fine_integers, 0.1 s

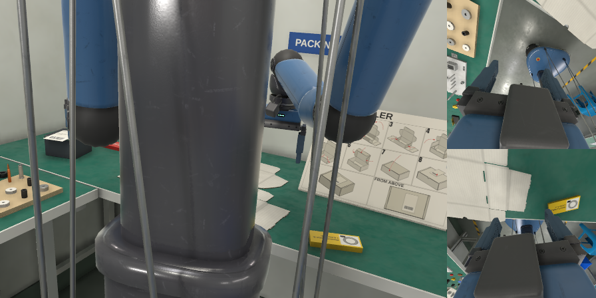R 501 -34 182, 0 0 -100, 0 -100 0, 94. L 355 397 215, 0 0 -100, 0 -100 0, 94. Base. Camera -476 -116 502, 93 21 -31, 24 -97 6
50080,-3435,18229,-31403,2,-1,9400,35472,39734,21547,-31377,3,-53,9400,0,0,0

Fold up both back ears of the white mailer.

50103,-3329,18231,-31417,1,2,9400,35494,39841,21502,-31392,3,-52,9400,1393,5646,-517
